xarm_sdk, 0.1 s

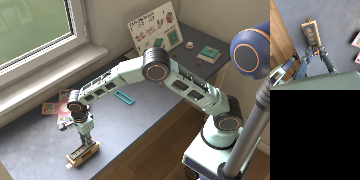R 508 334 84, 1 0 -100, 99 -10 1, 25. Base. Camera -90 722 1108, 44 -55 -71, -78 -62 0
arm.set_servo_cartesian([507.8, 333.8, 83.6, 179.6, 0.0, 84.3])
arm.set_gripper_position(152)
base.move(0.0, 0.0, 0.0)

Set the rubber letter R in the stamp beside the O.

arm.set_servo_cartesian([507.8, 333.9, 87.6, 179.6, 0.0, 84.0])
base.move(-0.1, 0.0, 0.0)
